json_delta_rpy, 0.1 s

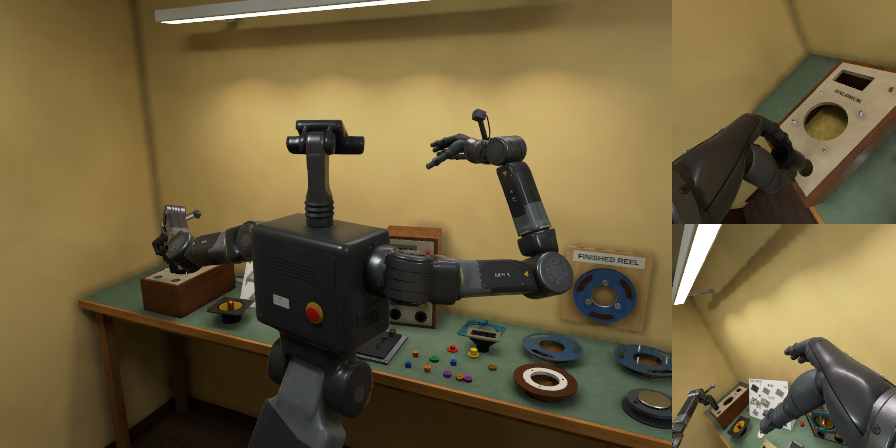R 395 -51 641, -24 89 -40, 87 37 31, 96, tips 15 -12 123, 21 106 124, 4 106 125, -13 107 122, -28 104 102. L 168 907 208, 8 -3 -100, -4 -100 2, 26, tips 15 -25 124, 24 -66 125, 6 -66 125, -10 -43 56, -22 -42 51. Base. Camera -841 -747 836, 74 62 -26, 64 -77 -2

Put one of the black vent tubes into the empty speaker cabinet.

{"right": {"position": {"x": -0.4, "y": 0.3, "z": 0.1}}, "left": {"position": {"x": -1.1, "y": -1.5, "z": -6.0}, "rotation": {"roll": -0.6, "pitch": -1.7, "yaw": 0.0}, "grip": 0.12}}
